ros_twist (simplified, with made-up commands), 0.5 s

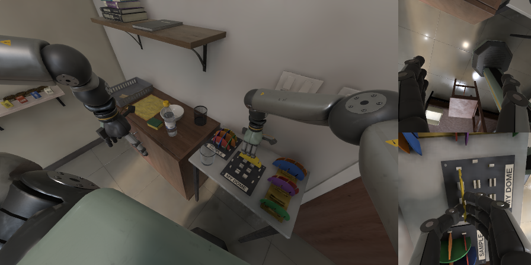R 581 -50 896, -17 -16 -97, -94 31 11, 0, tips 0 -8 144, 23 7 146, 0 7 146, -23 7 146. L 297 406 1053, 0 0 -100, 0 -100 0, 126, tips 0 76 145, 23 -74 147, 0 -74 147, -23 -74 147. Base. Camera 127 35 1462, 62 27 -74, 41 -91 0

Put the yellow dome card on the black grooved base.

right_twist: {linear: {x: -0.002, y: 0.000, z: -0.038}, angular: {x: -0.01, y: 0.00, z: 0.00}}
right_gripper: {position: 0.000}
right_thumb: {thumb_x: 0.000, thumb_y: 0.000, thumb_z: 0.000}
right_index: {index_x: 0.000, index_y: 0.000, index_z: 0.000}
right_middle: {middle_x: 0.000, middle_y: 0.000, middle_z: 0.000}
right_ring: {ring_x: 0.000, ring_y: 0.000, ring_z: 0.000}
left_twist: {linear: {x: 0.000, y: 0.000, z: 0.000}, angular: {x: 0.00, y: 0.00, z: 0.00}}
left_gripper: {position: 0.126}
left_thumb: {thumb_x: 0.000, thumb_y: 0.000, thumb_z: 0.000}
left_index: {index_x: 0.000, index_y: 0.000, index_z: 0.000}
left_middle: {middle_x: 0.000, middle_y: 0.000, middle_z: 0.000}
left_ring: {ring_x: 0.000, ring_y: 0.000, ring_z: 0.000}
cmd_vel: {linear: {x: 0.000, y: 0.000}, angular: {z: 0.000}}
